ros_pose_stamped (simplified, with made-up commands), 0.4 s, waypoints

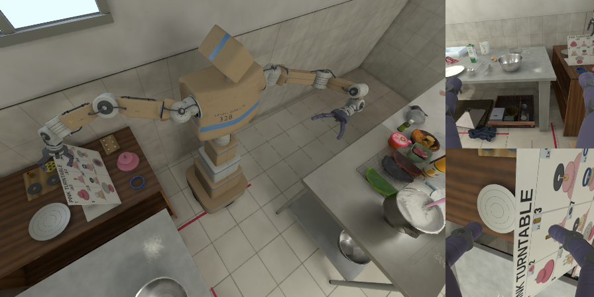R -162 -875 292, 1 -41 -91, -2 91 -41, 73, tips 0 -50 146, 0 40 147. L 435 289 499, 7 -99 -7, -100 -7 -5, 126, tips 0 75 146, 0 -74 147. Base. Camera 617 -505 1235, -40 34 -85, 56 83 7
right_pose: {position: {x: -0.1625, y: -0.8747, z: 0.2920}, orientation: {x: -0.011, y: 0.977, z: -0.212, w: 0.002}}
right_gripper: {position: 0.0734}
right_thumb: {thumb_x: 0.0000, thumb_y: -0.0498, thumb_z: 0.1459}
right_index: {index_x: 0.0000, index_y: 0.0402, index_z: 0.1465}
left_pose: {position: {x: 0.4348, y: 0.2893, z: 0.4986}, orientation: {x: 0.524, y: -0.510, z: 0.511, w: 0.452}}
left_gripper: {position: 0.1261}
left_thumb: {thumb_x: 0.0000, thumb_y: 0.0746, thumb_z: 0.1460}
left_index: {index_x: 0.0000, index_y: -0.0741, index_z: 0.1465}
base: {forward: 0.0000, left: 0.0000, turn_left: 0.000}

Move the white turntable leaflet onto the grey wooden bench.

right_pose: {position: {x: -0.1615, y: -0.8797, z: 0.2461}, orientation: {x: -0.012, y: 0.976, z: -0.217, w: 0.003}}
right_gripper: {position: 0.0503}
right_thumb: {thumb_x: 0.0000, thumb_y: -0.0357, thumb_z: 0.1459}
right_index: {index_x: 0.0000, index_y: 0.0291, index_z: 0.1466}
left_pose: {position: {x: 0.4350, y: 0.2902, z: 0.4987}, orientation: {x: 0.524, y: -0.510, z: 0.511, w: 0.452}}
base: {forward: 0.0002, left: -0.0003, turn_left: 0.000}
